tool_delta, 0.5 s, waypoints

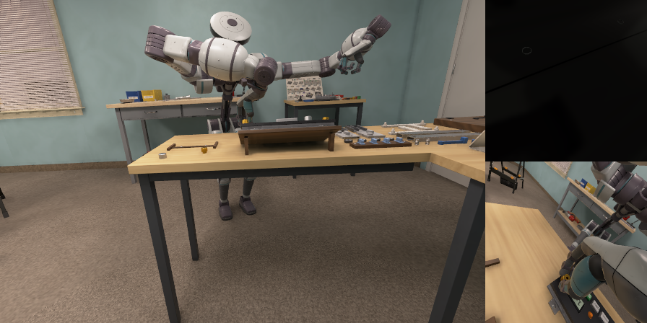R 8 154 990, -3 100 3, -51 -4 86, 9, tips 22 42 153, 34 70 154, 8 72 154. L 600 -50 1307, 0 100 1, 100 0 -2, 4, tips 25 -41 134, 26 -75 135, 9 -54 93. Base. Camera 969, -2 31 95, 100 5 0

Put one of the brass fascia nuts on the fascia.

R500501501500494633491t501531488i497486494m499484492 L500500500500500501500t500500500i501500500m500499500 B500500500
